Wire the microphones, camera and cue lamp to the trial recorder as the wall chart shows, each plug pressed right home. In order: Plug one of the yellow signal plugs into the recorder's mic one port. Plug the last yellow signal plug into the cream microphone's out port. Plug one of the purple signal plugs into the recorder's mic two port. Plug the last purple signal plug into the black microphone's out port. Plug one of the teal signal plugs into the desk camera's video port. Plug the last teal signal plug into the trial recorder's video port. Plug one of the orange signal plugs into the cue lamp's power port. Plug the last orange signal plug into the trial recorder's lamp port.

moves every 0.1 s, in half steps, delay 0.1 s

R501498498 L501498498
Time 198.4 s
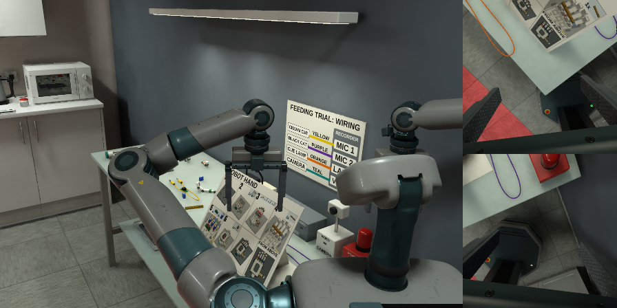C521 R614635499500600500600500502128e679554445 L518635497500600500600500502128e443598471

B500503499
B499510498
B498519496
B498529494
B498538492
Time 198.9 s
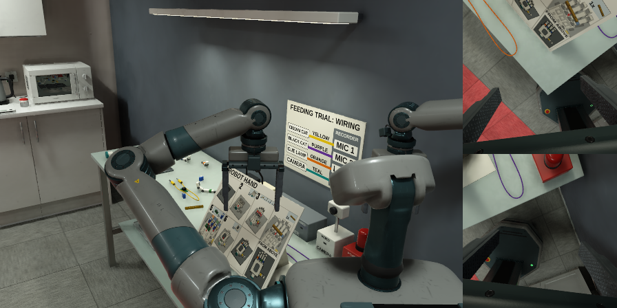C521 R608635497499600500600501501128e672554444 L513635497500600500600500501128e437598472

L492500497 B497546490
B496553488
B496558487
B496563486
B496566485
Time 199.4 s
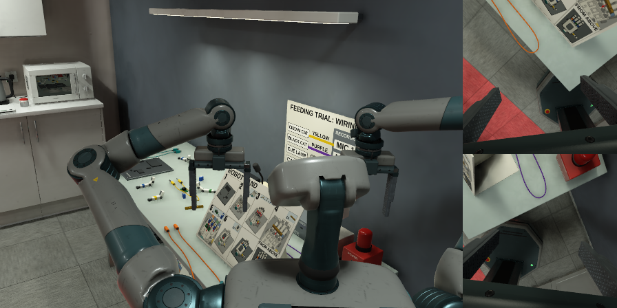C521 R584635493500600500600500496128e646554436 L488635497500600500600500496128e412598476

B496568485
B496569485
B496568485
B496565485
B496561487
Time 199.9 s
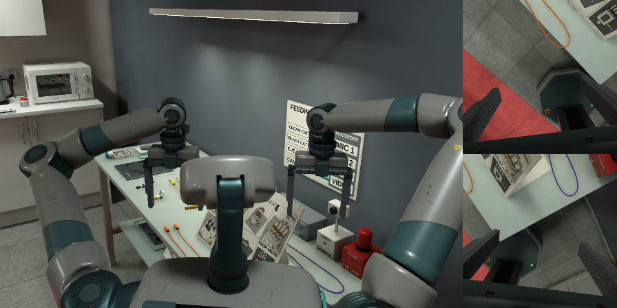C521 R553635490500600500600500491128e612554429 L458635499500600500600500491128e381598482

B496556488
B496550489
B497543490
B498534492
B498525494
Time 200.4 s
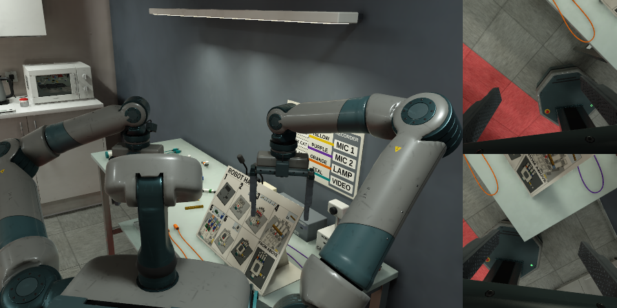C521 R531635488500600500599500487128e589554426 L437635501500600500599500487128e360598487

B498516497
B500507499
B502503499
B505505498
B509509497
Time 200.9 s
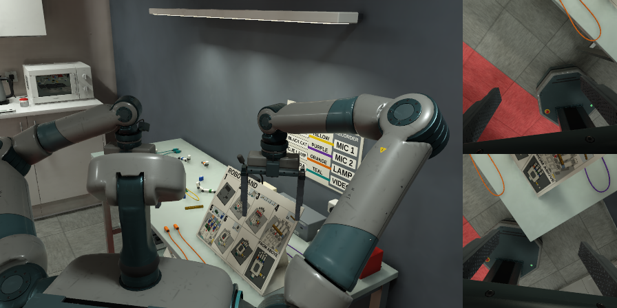C521 R529635489500600500599500486128e584554426 L434635503500600500599500486128e356598490

B514513496
B518518495
B521522493
B524525492
B528528491
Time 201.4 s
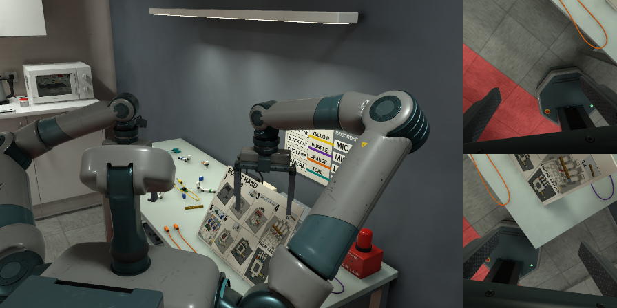C521 R522635499500600500599500484128e577554435 L428635515500600500599500484128e350598503

B531531490
B534534489
B537537488
B540540487
B542543487
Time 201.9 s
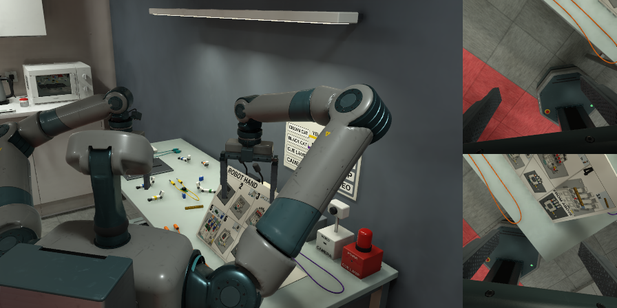C521 R511635518500600500598500479128e563554451 L418635538500600500598500479128e339598530

B545545486
B547546485
B548548485
B549550485
B551551484
